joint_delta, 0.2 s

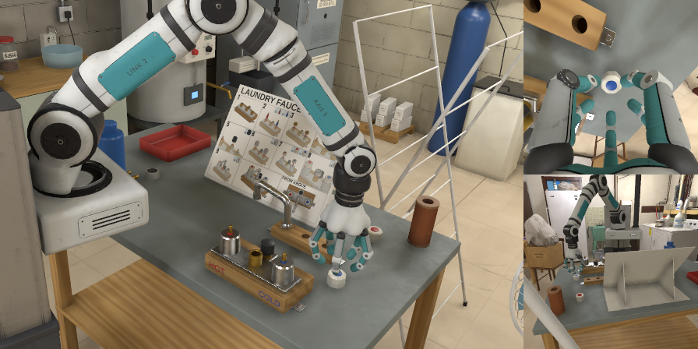R joints 31 42 99 0 39 78, 531 -286 919, 0 0 -100, -33 -95 0, 58, tips 0 -37 147, 35 -11 146, 22 30 147, -21 30 146, -35 -11 147. Torso joints 756. Base. Camera -242 -914 1609, 58 68 -45, 78 -62 6

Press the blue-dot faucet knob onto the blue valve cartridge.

R498516492500491502500t500501500i500500500m500500500r500500500l500500500 B500500500
